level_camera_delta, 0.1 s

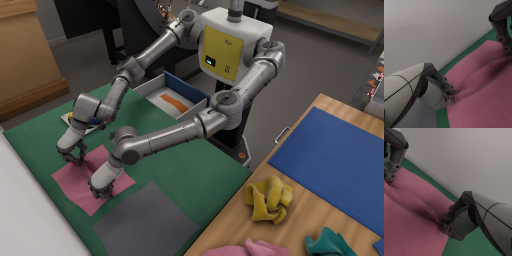R -405 756 536, -1 100 -1, -64 -2 -77, 0, tips 16 36 134, 25 50 134, 7 49 135, -11 46 60. L -262 755 404, -2 100 -1, 70 2 72, 0, tips 16 -37 135, 26 -52 135, 6 -52 135, -11 -45 62. Base. Camera 1593, 4 71 70, 100 -6 0

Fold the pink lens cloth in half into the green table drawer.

R500494499t501512497i498494498m499495497r500500500 L501496500500500500501t502482494i497507497m499506497r500499499 B500500500
